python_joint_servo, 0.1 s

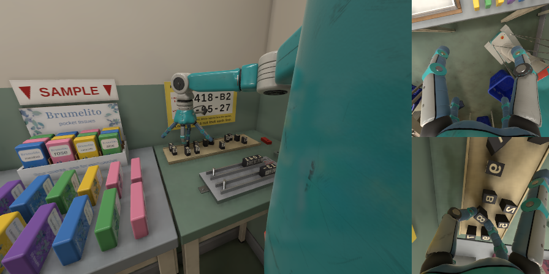R joints 36 66 -35 74 74 -86 -102, 472 -526 44, 0 0 -100, -35 94 0, 21, tips 0 -17 124, 96 0 108, 0 17 124, -96 0 109. L joints 89 55 -49 111 -71 110 -10, 378 179 345, 0 0 -100, 0 -100 0, 126, tips 0 73 123, 73 0 123, 0 -73 123, -73 0 123. Torso joints 503. Base. Head -60 22. Camera 123 -80 284, 47 -80 -37, -86 -51 0
right.servo_j([0.637, 1.152, -0.611, 1.300, 1.289, -1.500, -1.778])
right.gripper.move(0.021)
right.move_thumb(0.000, -0.017, 0.124)
right.move_index(0.096, 0.000, 0.108)
right.move_middle(0.000, 0.017, 0.124)
right.move_ring(-0.096, 0.000, 0.109)
left.servo_j([1.552, 0.955, -0.862, 1.939, -1.242, 1.924, -0.171])
left.gripper.move(0.126)
left.move_thumb(0.000, 0.073, 0.123)
left.move_index(0.073, 0.000, 0.123)
left.move_middle(0.000, -0.073, 0.123)
left.move_ring(-0.073, 0.000, 0.123)
torso.move(0.503)
base.move(0.000, 0.000, 0.000)
head.move(-1.041, 0.381)

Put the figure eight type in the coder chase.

right.servo_j([0.653, 1.176, -0.598, 1.324, 1.307, -1.536, -1.768])
right.gripper.move(0.003)
right.move_thumb(0.000, -0.010, 0.120)
right.move_index(0.093, 0.000, 0.111)
right.move_middle(0.000, 0.008, 0.118)
right.move_ring(-0.093, 0.000, 0.111)
